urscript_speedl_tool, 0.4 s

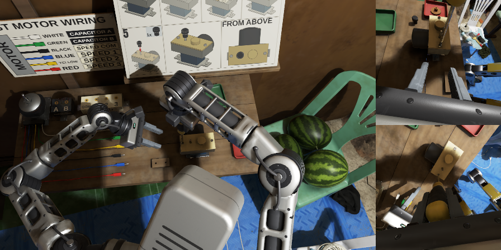R -17 850 388, 0 100 1, 77 0 -63, 29. L -97 972 392, 73 68 -5, -8 0 -100, 40. Base. Camera 1860, 0 91 41, 100 0 0

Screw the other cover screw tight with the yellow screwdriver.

speedl(in_tool([-0.002, -0.002, 0.000, -0.01, 0.02, 1.42]), a=5) # right
rq_move(211) # right
speedl(in_tool([0.000, 0.000, 0.000, 0.00, 0.00, 0.00]), a=5) # left
rq_move(163) # left
set_base([0.000, 0.000, 0.000])
